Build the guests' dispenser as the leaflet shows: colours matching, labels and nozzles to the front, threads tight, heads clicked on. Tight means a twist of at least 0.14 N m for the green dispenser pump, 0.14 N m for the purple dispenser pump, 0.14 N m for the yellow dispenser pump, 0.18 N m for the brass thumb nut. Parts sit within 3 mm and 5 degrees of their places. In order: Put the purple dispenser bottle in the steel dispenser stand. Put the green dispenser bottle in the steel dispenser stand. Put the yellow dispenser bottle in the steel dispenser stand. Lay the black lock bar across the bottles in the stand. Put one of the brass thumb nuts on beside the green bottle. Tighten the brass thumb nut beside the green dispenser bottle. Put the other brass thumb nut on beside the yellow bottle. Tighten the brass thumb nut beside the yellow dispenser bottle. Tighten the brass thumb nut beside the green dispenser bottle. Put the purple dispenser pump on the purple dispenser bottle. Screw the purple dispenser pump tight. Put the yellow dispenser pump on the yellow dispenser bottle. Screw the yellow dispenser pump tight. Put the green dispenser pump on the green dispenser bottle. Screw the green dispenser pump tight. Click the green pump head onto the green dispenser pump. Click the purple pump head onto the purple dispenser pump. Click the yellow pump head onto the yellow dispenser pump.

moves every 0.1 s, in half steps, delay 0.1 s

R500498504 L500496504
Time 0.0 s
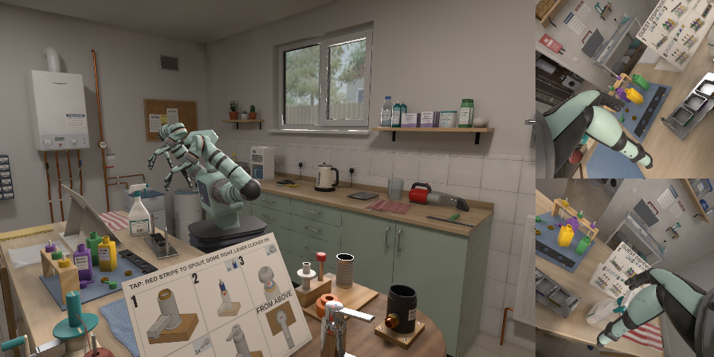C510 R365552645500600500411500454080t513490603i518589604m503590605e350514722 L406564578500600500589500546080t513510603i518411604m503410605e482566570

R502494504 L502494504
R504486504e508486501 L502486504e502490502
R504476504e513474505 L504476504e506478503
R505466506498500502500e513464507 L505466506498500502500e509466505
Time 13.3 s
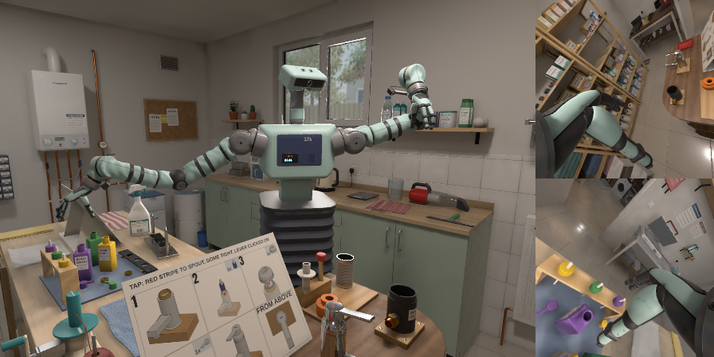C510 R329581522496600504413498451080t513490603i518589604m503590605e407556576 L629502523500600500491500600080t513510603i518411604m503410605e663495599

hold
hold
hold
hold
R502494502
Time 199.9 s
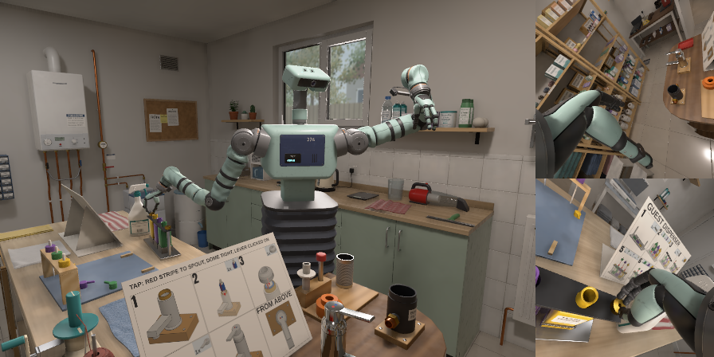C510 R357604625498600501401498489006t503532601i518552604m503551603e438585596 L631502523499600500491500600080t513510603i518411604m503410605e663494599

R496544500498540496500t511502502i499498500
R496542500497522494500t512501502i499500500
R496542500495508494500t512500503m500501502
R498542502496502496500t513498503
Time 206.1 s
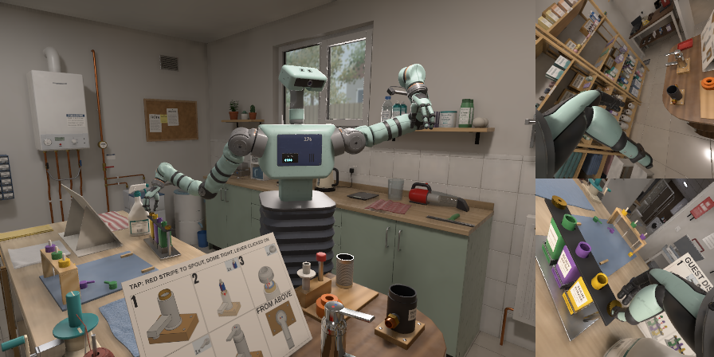C510 R357602626500600500444500417014t513526604i518554605m503552605e429575614 L629502524500600500491500600080t513510603i518411604m503410605e663495599

R502516498t500505499i500496499m500498500
R502518498t501508497i500494498m500497499
R502524498t500506498i500494498m500498499
R500528498t500501500i500498499m500499500
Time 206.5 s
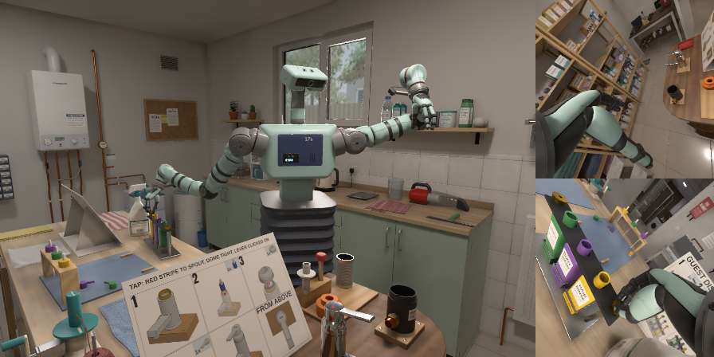C510 R358604626499600500444499417004t512533602i518550604m503549604e430575614 L630502523500600500491500600080t513510603i518411604m503410605e663495599

R496528498i499498500
hold
hold
Rt502498501
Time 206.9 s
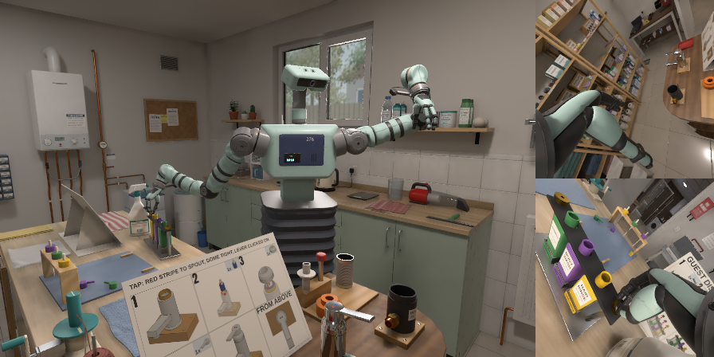C510 R358604626499600500444499417002t511534601i518550605m503548603e430575614 L631502523500600500491500600080t513510603i518411604m503410605e663495599

R494528499500506498500
R492528499500526498500t502496502i500500499m500503502e516522478
R490530499498546498500t501493503i500503500m500505502e523530466
R488534499498560498500t502492503i500504501m500506502e530534459
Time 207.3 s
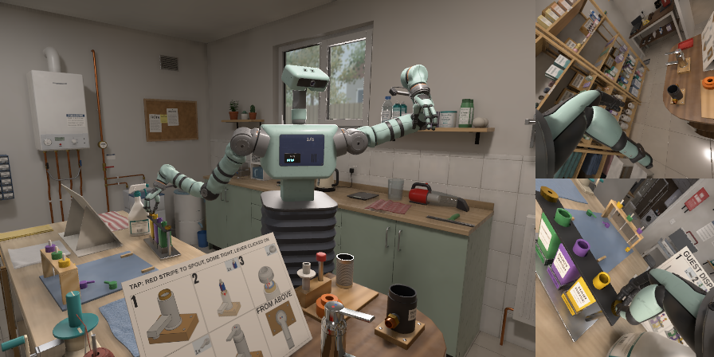C510 R358604626499600500434499425004t511533601i518550604m504548603e430577612 L631502523500600500491500600080t513510603i518411604m503410605e663495599

R490538499500564496500t502492503m500507502e534536455
R492542497500566498500t502491504i500502501e535536448
R494544497500558498500t503490504i499503501m500506503e533530451
R494544499498532498500t504489504m500506503
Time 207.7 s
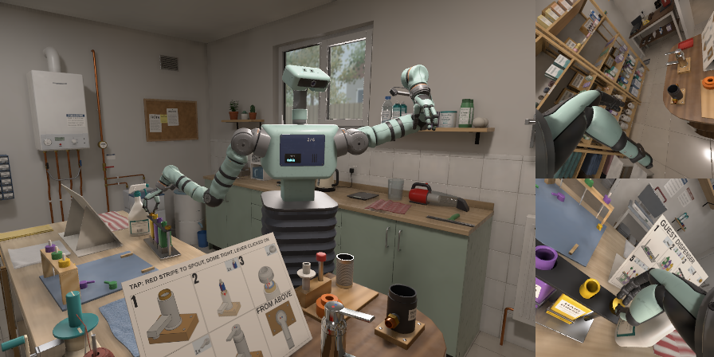C510 R357604626499600500407499464009t509531602i518553605m504551604e435582603 L631502523499600500491500600080t513510603i518411604m503410605e663494599

R494546499498510498500t506488504m499506503
Rt508487504i500502500
Rt509486504i500502500m499507503
R494546501498508496500t510485504
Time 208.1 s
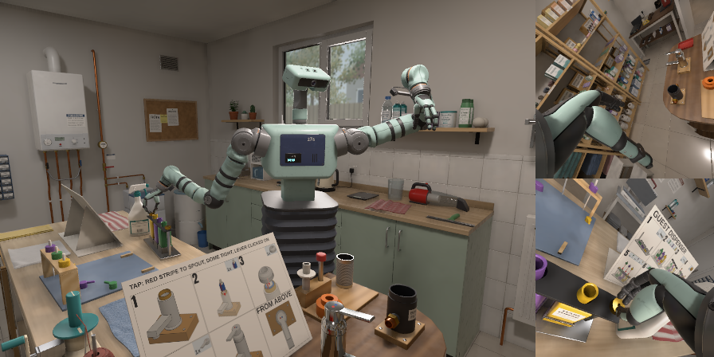C510 R357604626499600501404499472010t508530602i517554605m504552604e436583600 L631502523499600500491500600080t513510603i518411604m503410605e663494599

R494550501498528496500t511484504m499508504
R498546500498544496500t505495501i500501500m499510506
R504540502498552496500t497506499i500499500m500512508
R509538505498552496500t495508498m500506507
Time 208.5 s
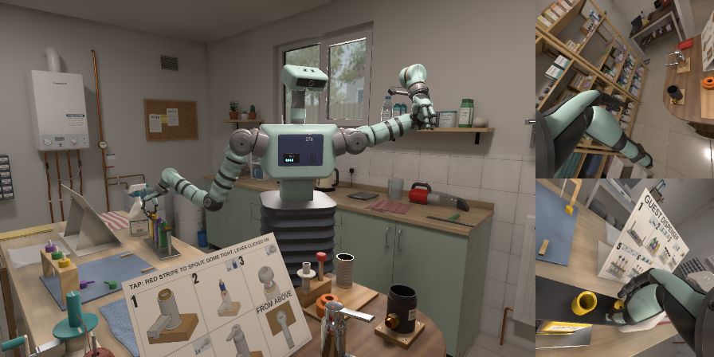C510 R355606625498600500400498495022t518516606i518556605m504547597e437585596 L630502523500600500491500600080t513510603i518411604m503410605e663494599

R509538505497550494500t495507499i500498500m499507509
R505538508497544492500t497505499m499505510
R505538508497524492500t498505499m499505510
R505538508497508494500m499506511
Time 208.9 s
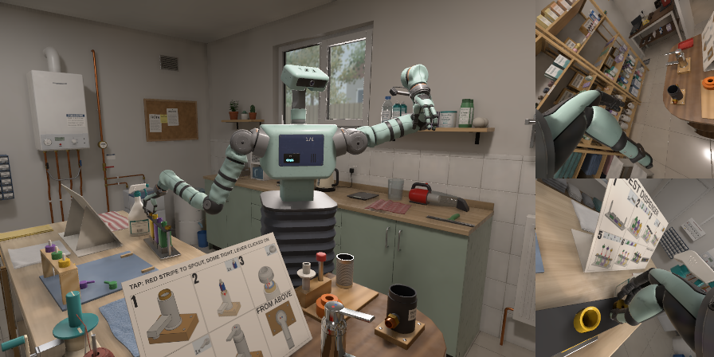C510 R355606625497600501404497528018t513521605i517554605m504550597e438586587 L630502522500600500491500600080t513510603i518411604m503410605e663495599

Rt499506498m498506511
Rt500507498m498508512
R507534507t500502498i500505500m498514512e505504493
R506512501m498516511
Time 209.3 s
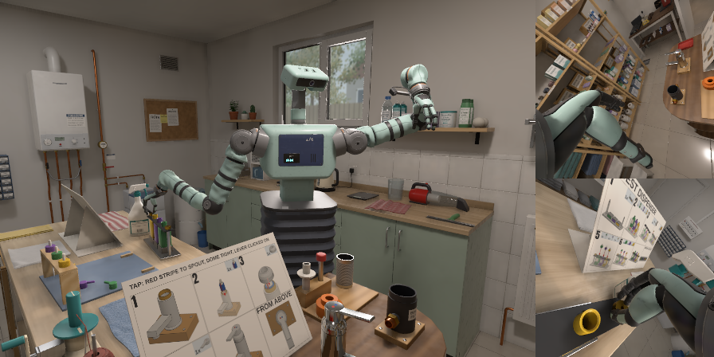C510 R355606625497600501404497529017t512521605i517554605m504549599e438586587 L630502522500600500491500600080t513510603i518411604m503410605e663495599

R504492500497500492500i500505500m498517510
R502480504t500499500m498518508
R505468506498500498500t500497501m498517506
R510458495498496500500m500501499
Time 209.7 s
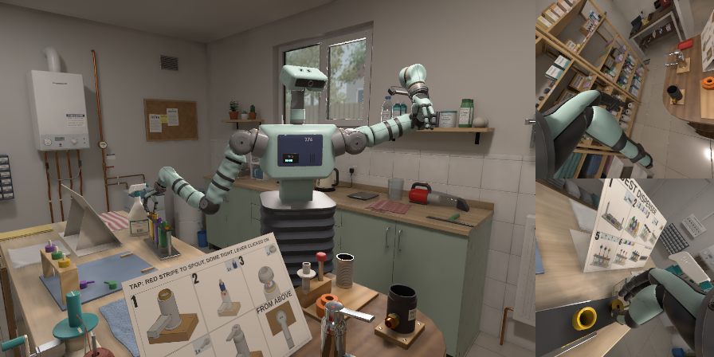C510 R357602625500600500404500529027t512522603i518559605m502566609e436585584 L629502523500600500491500600080t513510603i518411604m503410605e663495599

R521456472500488500500m502493496
R542462440500476500500m502491495
R558474416500466498500
R563488405500462498500
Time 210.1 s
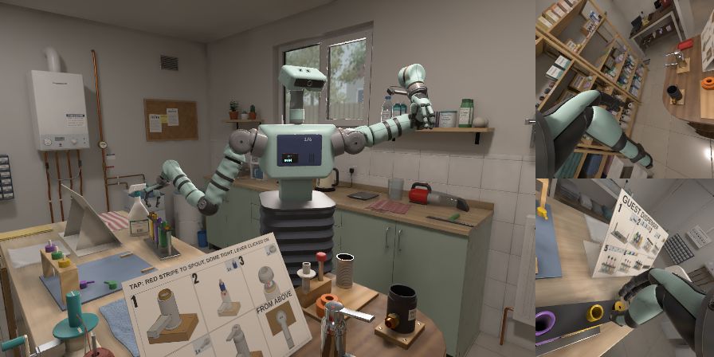C510 R363594617499600500401499516027t512520604i518559605m503560606e436585578 L629502523500600500491500600080t513510603i518411604m503410605e663495599

R565498403500460498500
R565504407500458498500
R563508407498458498500
R563510405498460498500
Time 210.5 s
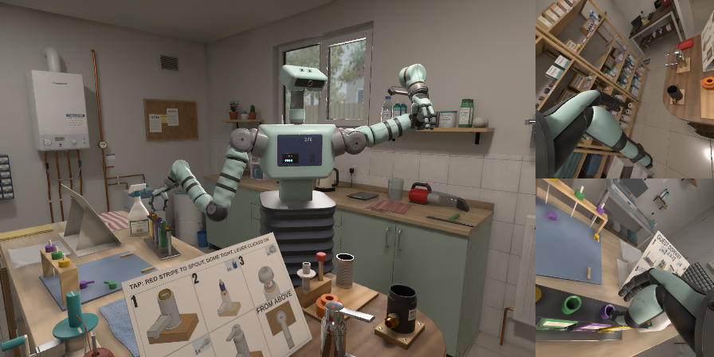C510 R378594596499600501401500485027t512520604i518559605m504559605e447587565 L629502523500600500491500600080t513510603i518411604m503410605e663495599

R561512410498462498500
R555514420498466498500
R542518438498472498500
R525522463498482498500
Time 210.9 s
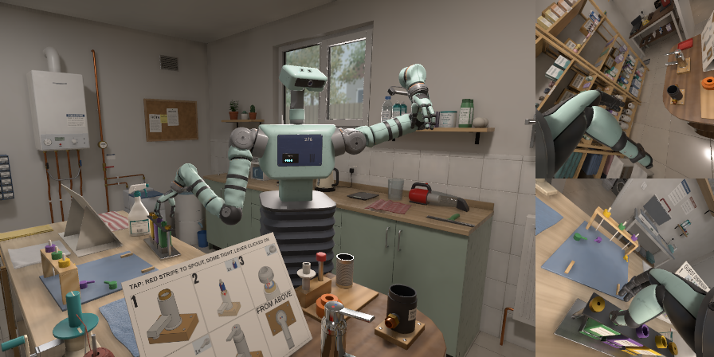C510 R391597578500600500409500459027t512520604i518559605m504559605e462587556 L629502523500600500491500600080t513510603i518411604m503410605e663495599

R510520483
R502512496
hold
hold
